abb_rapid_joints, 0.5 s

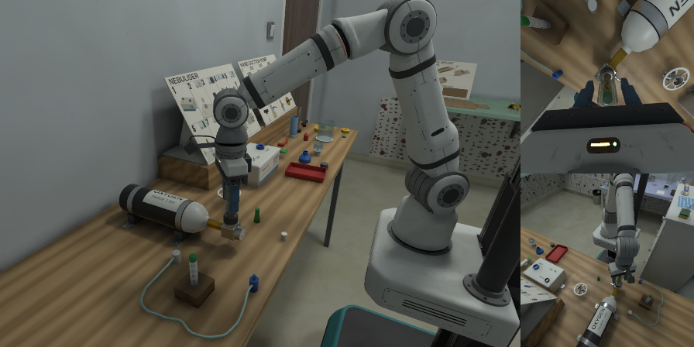R joints -31 22 100 0 58 167, 504 268 137, 0 -1 -100, 70 -72 1, 50. Torso joints 379. Camera 192 828 532, 35 -82 -45, -91 -41 4
MoveAbsJ [-31.2,22.0,100.3,-0.5,57.6,167.3], vmax, fine, tool0;
g_MoveTo 49.7;
Set_torso [379.3];

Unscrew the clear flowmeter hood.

MoveAbsJ [-31.2,22.0,100.2,-0.5,57.7,167.3], vmax, fine, tool0;
g_MoveTo 0.0;
